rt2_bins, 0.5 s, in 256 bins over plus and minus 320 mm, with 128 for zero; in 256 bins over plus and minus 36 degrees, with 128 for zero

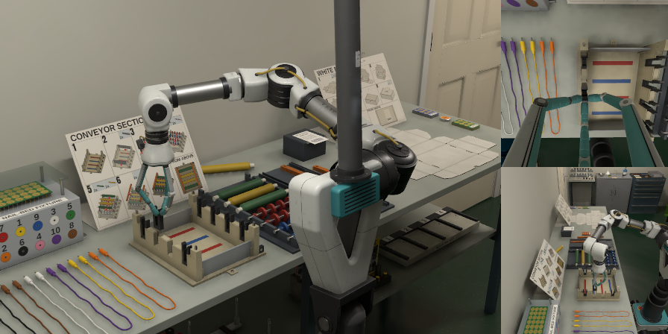R 548 122 150, 0 -1 -100, -51 -86 1, 7, tips 0 -11 199, 11 7 200, -5 3 197. Base. Camera -913 1142 1033, 68 -62 -39, -68 -74 1

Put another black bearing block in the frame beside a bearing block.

0 128 128 128 128 128 128 255 128 128 128 128 128 128 128 128 128 128 128 128
